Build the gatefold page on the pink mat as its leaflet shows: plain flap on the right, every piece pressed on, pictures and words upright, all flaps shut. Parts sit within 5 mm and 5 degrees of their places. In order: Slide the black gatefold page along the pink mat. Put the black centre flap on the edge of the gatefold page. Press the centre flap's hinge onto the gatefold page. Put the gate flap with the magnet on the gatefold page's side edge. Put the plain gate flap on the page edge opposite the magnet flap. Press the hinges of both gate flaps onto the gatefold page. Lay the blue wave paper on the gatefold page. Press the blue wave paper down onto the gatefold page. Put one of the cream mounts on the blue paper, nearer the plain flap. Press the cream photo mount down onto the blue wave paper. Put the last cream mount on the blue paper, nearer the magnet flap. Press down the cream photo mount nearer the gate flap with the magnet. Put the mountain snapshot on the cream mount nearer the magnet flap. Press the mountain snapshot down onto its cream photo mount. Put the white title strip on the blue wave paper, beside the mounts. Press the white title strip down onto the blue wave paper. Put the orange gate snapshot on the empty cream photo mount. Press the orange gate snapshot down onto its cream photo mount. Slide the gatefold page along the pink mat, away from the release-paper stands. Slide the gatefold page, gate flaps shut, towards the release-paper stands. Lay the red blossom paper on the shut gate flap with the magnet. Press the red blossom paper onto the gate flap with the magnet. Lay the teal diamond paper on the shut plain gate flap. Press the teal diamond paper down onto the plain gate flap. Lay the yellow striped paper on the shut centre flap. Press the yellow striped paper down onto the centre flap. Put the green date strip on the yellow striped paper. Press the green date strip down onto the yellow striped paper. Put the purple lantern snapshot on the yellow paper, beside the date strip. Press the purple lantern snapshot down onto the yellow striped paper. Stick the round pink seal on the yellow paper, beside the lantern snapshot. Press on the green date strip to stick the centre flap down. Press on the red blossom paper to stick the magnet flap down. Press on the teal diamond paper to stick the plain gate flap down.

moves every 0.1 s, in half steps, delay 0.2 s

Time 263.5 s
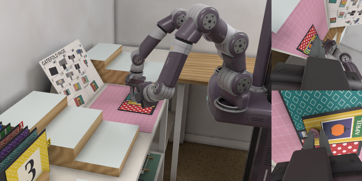C524 R504675602499600501596501473017e557571605 L506640533456553573472415545000e562549503

R503510501498500496500
hold
hold
hold
R502508504
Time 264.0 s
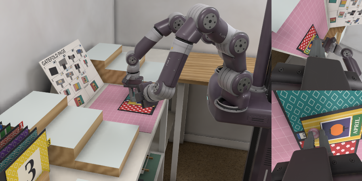C524 R505676602505600499596495473016e555574606 L506640533456553573472415545000e562549503

R503510503
R503510503
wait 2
R503508503
R503496503
R507486501
R521478497
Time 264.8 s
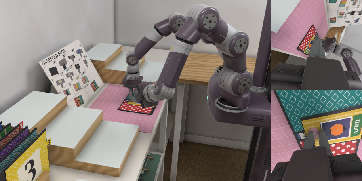C524 R505676602505600499596495473016e555574606 L506641533456553573472415545000e562549503

R542476490
R575484482
R602492475
R614496471
R607500475
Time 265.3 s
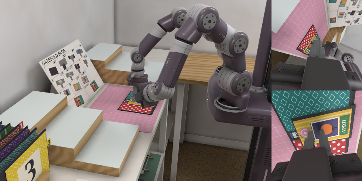C524 R516672599505600499596495473016e563563604 L506640533456553573472415545000e562549503

R576512484
R540524491
R514524498
R506516499
R503508501
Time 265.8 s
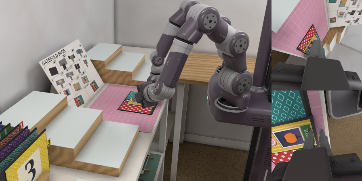C524 R535676594505600499596495473016e568559601 L506640533456553573472415545000e562549503

hold
hold
L501498502
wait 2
R503496501 L506494489501494502540
R500484500 L510488474501490502500
